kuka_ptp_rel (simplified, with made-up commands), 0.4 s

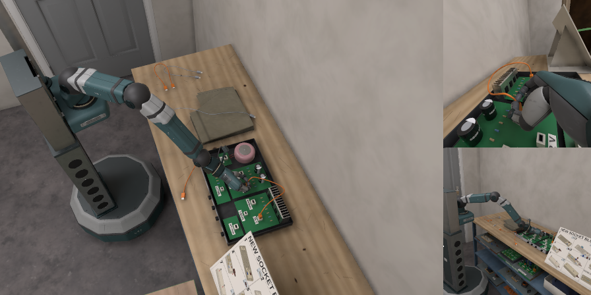R joints 60 71 69 -23 60, 490 -671 53, 74 -24 -62, -24 -97 8, 0, tips 19 36 106, 19 51 108, 6 44 74. Torso joints 650. Base. Camera 1 -1204 1410, 30 46 -83, 84 -55 0

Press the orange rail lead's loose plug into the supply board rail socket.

PTP_REL {A1 -0.12, A2 2.98, A3 -2.57, A4 -0.31, A5 0.03}
GRIP(0.5)
SET_thumb({thumb_x 3.3, thumb_y 21.4, thumb_z -16.2})
SET_index({index_x 4.8, index_y -18.1, index_z -17.2})
SET_middle({middle_x 0.1, middle_y 0.0, middle_z -4.9})
